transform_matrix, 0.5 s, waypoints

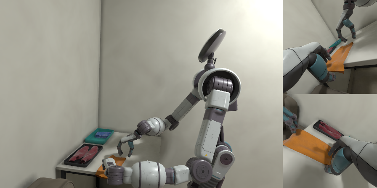R 597 93 57, 6 -1 -100, 99 -11 6, 44, tips 21 26 154, 30 90 155, 6 90 155. L 646 325 27, 31 -47 -83, -47 68 -56, 57, tips 21 -19 153, 30 -97 154, 6 -97 155. Base. Camera 293 1400 704, 16 -98 -14, -98 -17 6
right matrix: 0.107 0.993 0.058 0.597 0.994 -0.107 -0.005 0.093 0.001 0.058 -0.998 0.057; gripper: 0.044; thumb: 0.021 0.026 0.154; index: 0.030 0.090 0.155; middle: 0.006 0.090 0.155
left matrix: -0.827 -0.470 0.309 0.646 -0.562 0.683 -0.466 0.325 0.008 -0.559 -0.829 0.027; gripper: 0.057; thumb: 0.021 -0.019 0.153; index: 0.030 -0.097 0.154; middle: 0.006 -0.097 0.155
base: 0.000 0.000 0.000

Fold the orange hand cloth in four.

right matrix: 0.118 0.981 0.151 0.580 0.993 -0.117 -0.018 0.089 0.000 0.152 -0.988 0.076
left matrix: -0.914 -0.295 0.279 0.663 -0.406 0.643 -0.649 0.327 0.012 -0.707 -0.707 0.014; gripper: 0.068; thumb: 0.021 -0.014 0.153; index: 0.030 -0.102 0.154; middle: 0.005 -0.102 0.155
